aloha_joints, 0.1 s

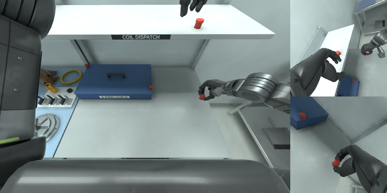R joints 93 88 -99 135 58 -56 47, 371 -316 142, 0 0 -100, 99 16 0, 19, tips 16 30 124, 24 64 125, 7 64 125, -10 42 56, -22 42 51. L joints 119 4 -63 79 91 -92 34, 397 -116 498, 0 1 -100, -68 73 0, 36, tips 15 -21 125, 23 -72 125, 6 -73 125, -10 -40 66, -21 -39 59. Torso joints 295. Base. Head 0 54. Camera 82 -3 573, 55 0 -83, 0 -100 0
[2.072, 0.067, -1.092, 1.373, 1.583, -1.600, 0.597, 0.38, 0.015, -0.021, 0.125, 0.023, -0.072, 0.125, 0.006, -0.073, 0.125, -0.010, -0.040, 0.066, -0.021, -0.039, 0.059, 1.617, 1.544, -1.727, 2.351, 1.015, -0.979, 0.814, 0.20, 0.016, 0.030, 0.124, 0.024, 0.064, 0.125, 0.007, 0.064, 0.125, -0.010, 0.042, 0.056, -0.022, 0.042, 0.051, 0.295, 0.000, 0.000, 0.000, 0.000, 0.949]

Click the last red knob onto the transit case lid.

[2.066, -0.004, -1.104, 1.235, 1.558, -1.566, 0.509, 0.38, 0.015, -0.021, 0.125, 0.023, -0.072, 0.125, 0.006, -0.073, 0.125, -0.010, -0.040, 0.065, -0.021, -0.039, 0.059, 1.598, 1.340, -1.713, 2.275, 0.959, -1.012, 0.932, 0.05, 0.016, 0.037, 0.122, 0.024, 0.060, 0.124, 0.007, 0.061, 0.124, -0.010, 0.042, 0.056, -0.021, 0.041, 0.052, 0.295, 0.000, 0.000, 0.000, -0.001, 0.948]
